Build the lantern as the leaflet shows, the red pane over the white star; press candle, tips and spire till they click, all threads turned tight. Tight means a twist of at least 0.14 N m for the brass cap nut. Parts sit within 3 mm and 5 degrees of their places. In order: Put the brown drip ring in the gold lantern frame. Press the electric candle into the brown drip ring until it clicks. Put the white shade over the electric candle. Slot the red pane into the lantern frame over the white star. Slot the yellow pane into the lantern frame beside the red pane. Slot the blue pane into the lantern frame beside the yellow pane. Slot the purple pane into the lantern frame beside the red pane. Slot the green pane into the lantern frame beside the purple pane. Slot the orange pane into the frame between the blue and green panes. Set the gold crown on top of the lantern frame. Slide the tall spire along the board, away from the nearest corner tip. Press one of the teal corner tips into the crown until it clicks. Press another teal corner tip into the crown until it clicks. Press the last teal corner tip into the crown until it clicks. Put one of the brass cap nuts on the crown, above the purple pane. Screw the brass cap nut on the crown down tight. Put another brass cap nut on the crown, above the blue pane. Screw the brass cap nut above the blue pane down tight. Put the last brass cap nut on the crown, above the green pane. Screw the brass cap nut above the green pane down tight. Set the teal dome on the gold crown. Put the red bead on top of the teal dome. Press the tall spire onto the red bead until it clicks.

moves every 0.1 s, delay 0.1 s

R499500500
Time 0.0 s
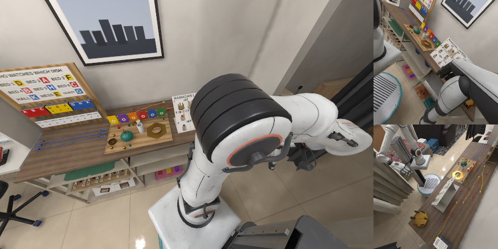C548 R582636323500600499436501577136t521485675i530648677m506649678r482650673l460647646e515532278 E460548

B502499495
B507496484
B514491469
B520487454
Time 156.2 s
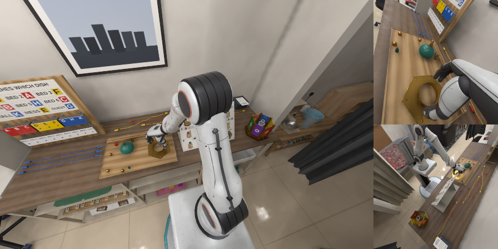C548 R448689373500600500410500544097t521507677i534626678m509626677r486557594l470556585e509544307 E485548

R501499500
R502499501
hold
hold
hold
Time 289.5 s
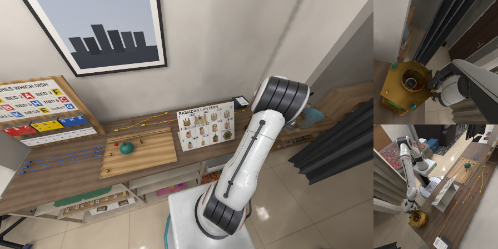C548 R640662391501600500598499482005t513555676i541577678m514587677r486558588l469558579e557550313 E485548

Ri496495499m497489497
Rt511513496i496495498m496489497
Rt511514495i494495497m496490497
Rt511515494i493494496m495489497
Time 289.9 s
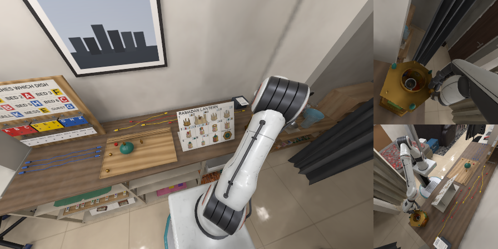C548 R640662391501600500598499482006t517554677i538579679m514583677r486558588l469558579e557550313 E485548

Rt510517494i493493496m496489497
Rt508518494i493492496m496489498
Rt507518494i494491496m498490498
Ri495489496m499492499
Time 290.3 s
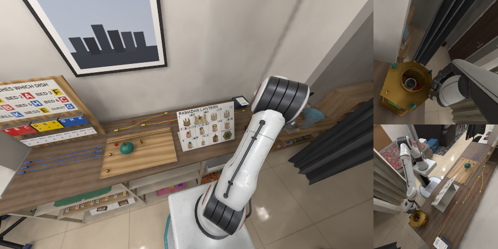C548 R640662391501600500598499482006t525553677i530586679m508576677r486558588l469558579e557550313 E485548

Rt505500500i498501499m498500501
Rt505497500i500504500m495502501
Rt504495500i501505500m495503501
Rt498495500i504502500m497505501
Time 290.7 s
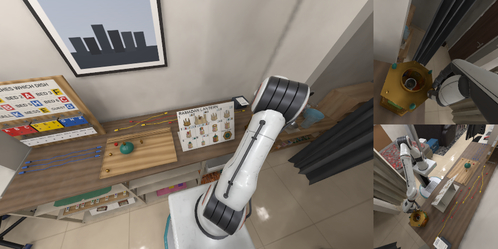C548 R640662391501600500598499482006t531553677i526589678m505572677r486558588l469558579e557550313 E485548

Rt490495500i510497500m502510500
Rt483499500i514491500m508514500
Rt482502500i512488500m511513500
Rt490506500i505489500m509505500
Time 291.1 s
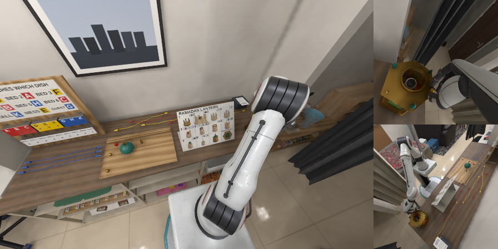C548 R640662391501600500598499482016t522548677i537587679m505583677r486558588l469558579e557550313 E485548

Rt500511499i497491499m504496499
Rt507516497i492490497m501490497
Rt508516496i493491497m499489497
Rt511512497i495495498m498489497
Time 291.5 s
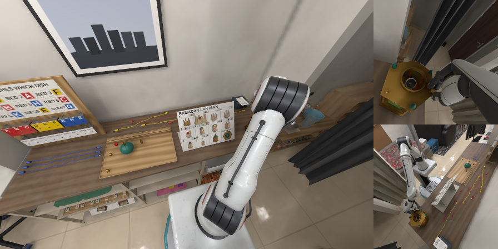C548 R640662391501600500598499482004t513555676i540577679m514586677r486558588l469558579e557550313 E485548

Rm497489497
Rt512513495i495496497m496489496
Rt512514495i493495497m495489497
Rt512515494i492494496m495488497
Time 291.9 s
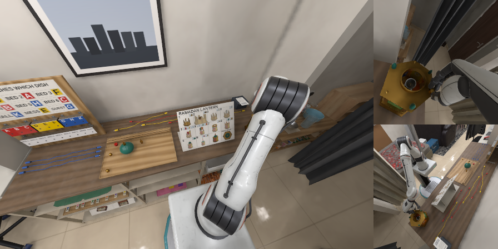C548 R640662391501600500598499482006t516554677i538580679m514584678r486558588l469558579e557550313 E485548

Rt511516494i493493496m495488497
Rt510517494i494492496m497488497
Ri495491497m498490498
Rt508517495i496490497
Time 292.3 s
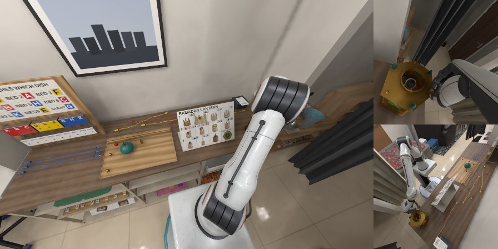C548 R640661391501600500598499482004t522554676i530585679m507575676r486558588l469558579e557550313 E485548

Rt509498500i498504500m496501501
Rt510495501i500506500m495504502
Rt505494501i502505500m495505502
Rt494494501i508500500m500509501
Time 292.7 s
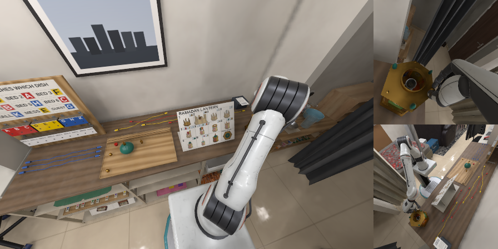C548 R640662391501600500598499482007t531553676i526589679m503572677r486558588l469558579e557550313 E485548

Rt485497500i513493500m506513500
Rt481501500i513488500m511514500
Rt486504499i507489499m510508499
Rt496509499i500491499m506500499
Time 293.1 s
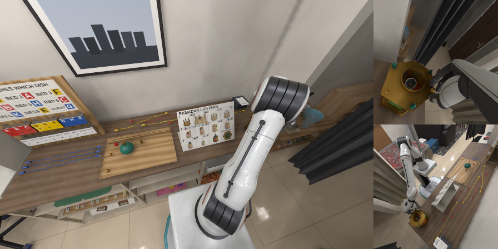C548 R640662391501600500598499482016t517548677i540584679m508586678r486558588l469558579e557550313 E485548

Rt505514497i494491498m502492498
Rt508517496i493490497m500489497
Rt511512497i495495498m498489496
Rt511512497i495495498m497490497
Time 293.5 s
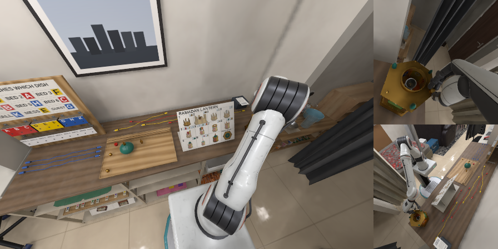C548 R640662391501600500598499482004t514556676i539577678m515585677r486558588l469558579e557550313 E485548

Rt511512496i495496498m496489497
Rt512513496i494495497m495489497
Rt512514495i494495497m495488497
Rt513515495i493495497m496488497
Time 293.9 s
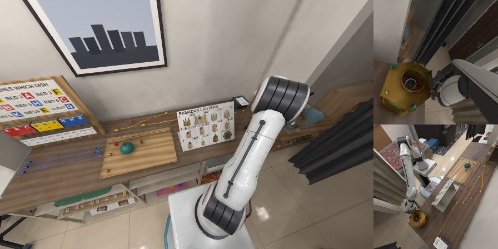C548 R640661391501600500598499482005t516555676i535580678m511582677r486558588l469558579e557550313 E485548

Ri493494497m497488498
Rt512516495i494494497m497488497
Ri496493497m498489497
Rt507512497i498493497m499498500
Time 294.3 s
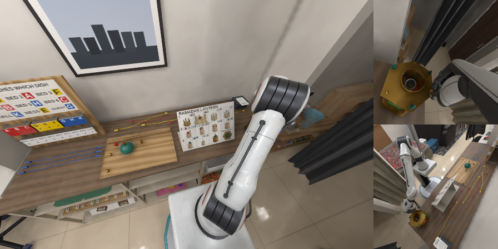C548 R640661391501600500598499482001t520555676i527584678m507571676r486558588l469558579e557550313 E485548

Rt510503499i499499499m497502501
Rt513496500i500506500m495503501
Rt512495500i501506500m496503501
Rt501494500i504504500m498505500
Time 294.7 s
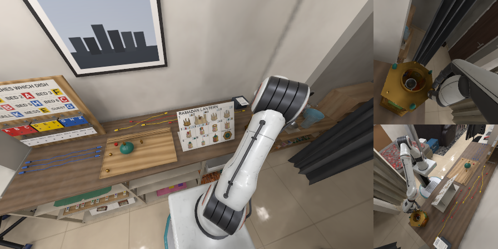C548 R640662391501600500598499482008t532552676i526590678m502573677r486558588l469558579e557550313 E485548

Rt494495500i507499500m501508500
Rt490497500i509496500m503509500
Rt499500500i501500500m500499500
Rt501499500i498501500m500500501r500500501
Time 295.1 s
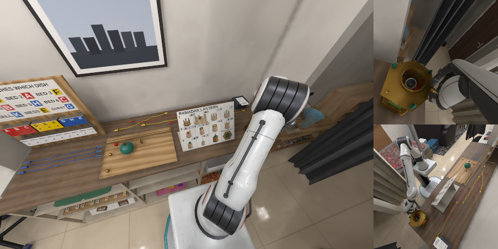C548 R640662391501600500598499482016t525547676i535588678m504581677r486558588l469558579e557550313 E485548

Rt497496500i499501500m504508501r500499504l501498504
Rt494496500r500498505
Rt496497500m503508500r500500503l500498504
Rt499498500i500501500m502504500r500500502
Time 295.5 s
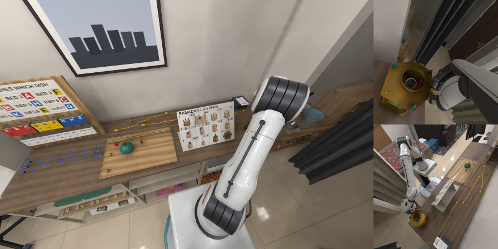C548 R640662391501600500598499482023t522544676i533590678m507588678r486557593l470556583e557550313 E485548

R499500499499500500500i500501500m502502500
hold
Rl501500500
hold
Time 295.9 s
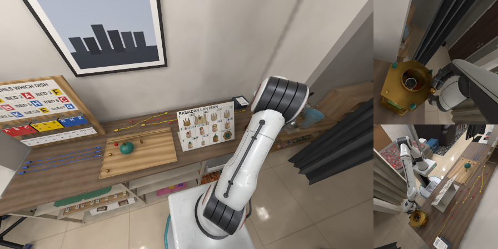C548 R640662391501600499598499482027t522543676i533591678m509591678r486557594l470555585e557550314 E485548

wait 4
R500500499
hold
hold
hold
R499499499
R499501499
R499503499
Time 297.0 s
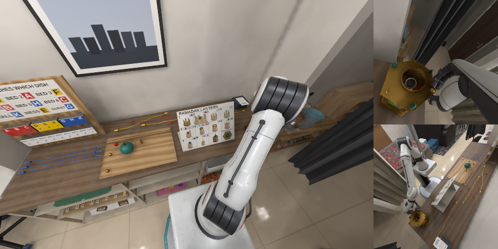C548 R640663391501600499598499482027t522543676i533591678m509591678r486557594l470555585e557551314 E485548

hold
R499499499
hold
hold
hold
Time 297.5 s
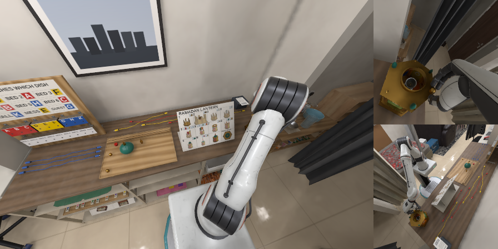C548 R640663391501600499598499482026t522543676i533590678m509591678r486557594l470555585e557551314 E485548

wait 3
Rt500502500i500498500m500497500
Rt500504500i500495500m500494500
Rt500504500
Rt500499500i500495500m500494500
Ri500495500m500494500
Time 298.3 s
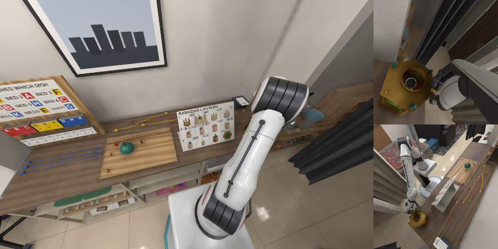C548 R640663391501600499598499482019t521545677i533587678m509585678r486557594l470555585e558551314 E485548

Ri500500499m500494500
Ri500501499m500498499
Rt501512497i499493498m499495497r500500498l500500498
Rt502524493i498487496m499490494r500500496l501500496
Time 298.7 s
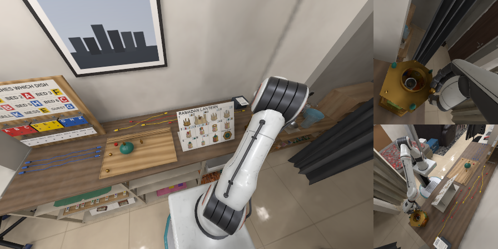C548 R640663391501600499598499482018t521543676i534586678m509580679r486557594l470555585e557551314 E485548

Rt504531489i497483495m499485493r500500496
Ri497484494m499488494r500500496l501501496
Ri497483494r500500496l501501496
Rt503525491i497481494m500493497r500500496
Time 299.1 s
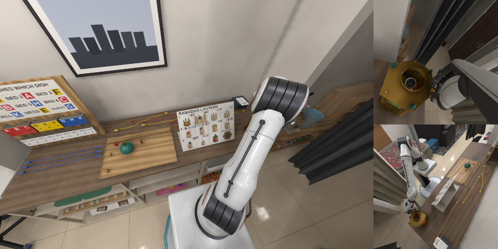C548 R640663390501600499598499482005t521552675i534584678m508574675r486557589l470556580e557551314 E485548

Rt503525490r500501496l500501497
Rt503526490i495479492m501501502r500501496l500501497
R500499499t503527490i494477492m500501503r500501496l500501497
hold
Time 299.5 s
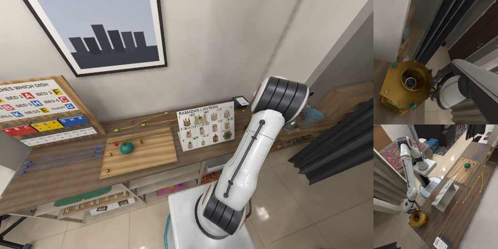C548 R640663391501600499598499482000t521554674i535584679m508567672r486557584l470557576e558551314 E485548

Ri495475491r499501498l500501498
R500501499t505526490i495474490m500500501r499502498
Rt504523492i496479493l500501499
Rt502510497i497491497r501500500
R500502500t500500499i499501500m500501500r501499501l500499501
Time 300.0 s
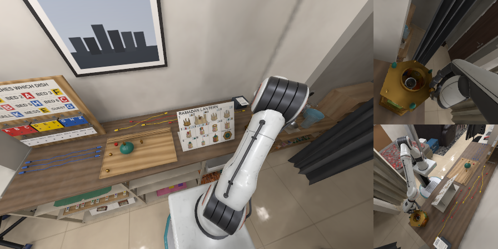C548 R640662391501600499598499482000t520555675i536584680m508567674r486559580l469559573e557550314 E485548

Rt500499500i499502500m500502500r500499501
Rt500499499i499502499m500503500
Rt500499500i499502500m500504501l501500500
Rt500496500i499504500m500508502r500500501l501500501
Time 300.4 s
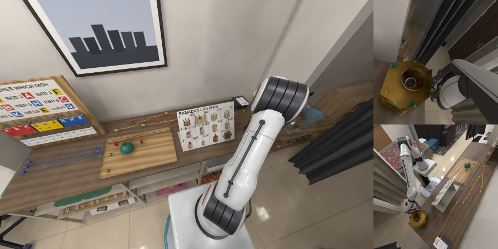C548 R640662391501600499598499482003t520552675i535587679m508567672r486558581l469558574e557551314 E485548

Rt501490501i499506499m501521504r500500505l501498505
Rt501490502i499504499m501526506r500499505l500499504
R501500500t501496501i500502498m502525506l500499503
Ri500499500m501508503r500500503l500500502
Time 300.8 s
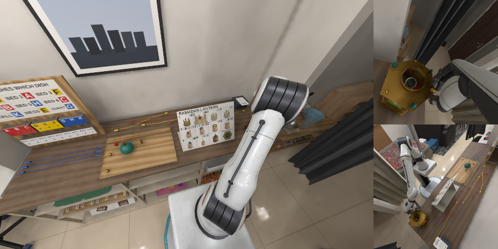C548 R640663391501600499598499482027t521542676i533591678m508590677r486557586l469556578e557551314 E485548

R500499500t500502500i500498500m500497500r500500503l500500502
R499499501t500502500i500500501m500498499r499500507l501499506
R499500501t500504501i500495500m500494500
hold
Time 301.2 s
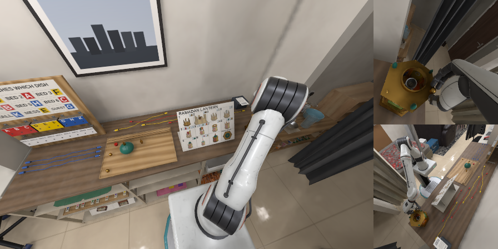C548 R640663391501600499598499482026t521544676i533590678m509592678r486557592l470555583e558551314 E485548

R499500500t501504500i500494500m500495500
Rt501500500i500495500m500494500
Ri500494500m500494500
Ri500499500m500494500
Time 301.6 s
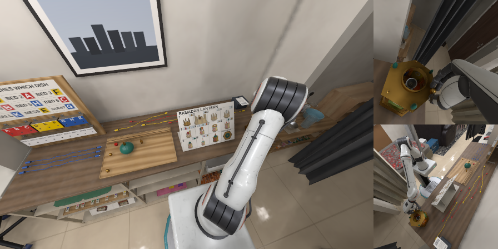C548 R640663391501600499598499482018t520545677i534584679m509585679r486557594l470555585e558551315 E485548

Rt502512497i499495498m500496498r500500499l500500499
Rt503524492i498490496m499492495r500500496l501501497
Rt505534487i497484494m499487492l501501496
Rt506528489i497484494m499486493r500500496l501501496
Rr500500496l501501496
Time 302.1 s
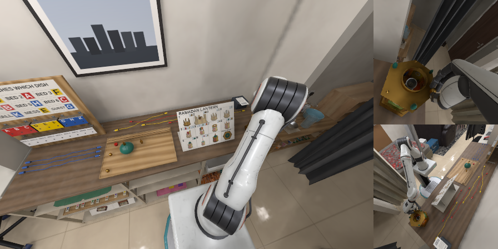C548 R640663391501600499598499482008t519552675i534582678m509582677r486557591l470556582e558551315 E485548

Rr500501496
Rt505527490r500501496l500501497
Rr500501496l500501497
hold
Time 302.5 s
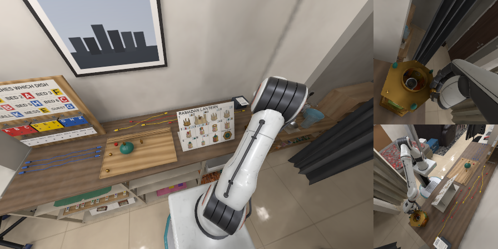C548 R640663391501600499598499482008t519553675i534582678m509582677r486558586l470557577e558551315 E485548

R499499500500506500500r500501496l500501497
R499500500500514500500
R500500500500519500500
R499500500500519500500r499502498l500501499
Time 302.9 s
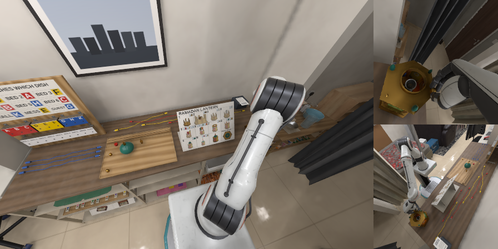C548 R640663391501600499596499472007t518553675i534581678m509582677r486559581l469559573e558553317 E485548

R499500500500513500500
hold
Rt510526490m499485493r500501499
hold
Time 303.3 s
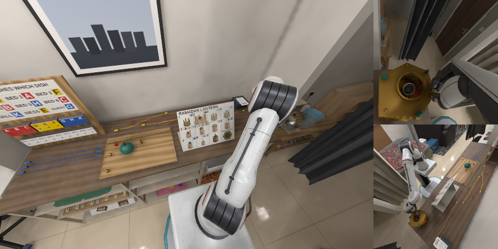C548 R640663392501600500589499455007t515553675i534580677m509583677r485560580l469560572e560557321 E485548

R499500499500501501500
R499500499500507501500
R500500499500514500500
R499500499500518500500
